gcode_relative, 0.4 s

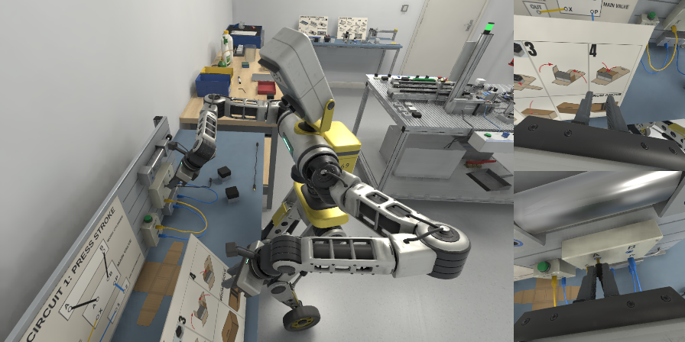R 524 -33 201, 63 -15 -76, -23 -97 0, 13. L 360 376 218, 55 -29 -79, -47 -88 0, 24. Base. Camera 375 718 834, -17 -76 -62, -98 20 2

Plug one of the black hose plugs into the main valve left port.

T1 G91 G1 X16.5 Y-4.7 Z-1.6 A0.0 B-1.3 C-0.2 S0.1
M100 (base) -0.4 0.0 0.0
